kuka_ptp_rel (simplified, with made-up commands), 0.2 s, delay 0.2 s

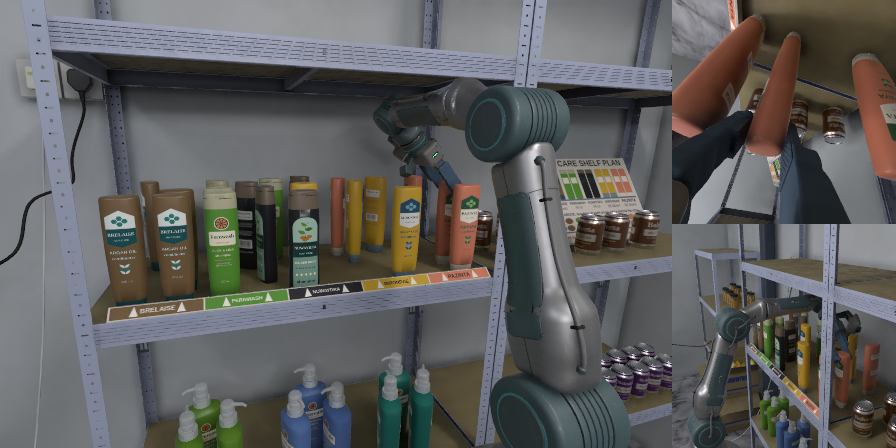R joints -2 13 77 -43 88 90, 552 -148 1212, 7 -68 -73, 100 6 3, 38. Torso joints 44. Base. Camera -295 415 1333, 93 -29 -22, -29 -96 1

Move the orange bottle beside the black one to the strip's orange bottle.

GRIP(53.4)
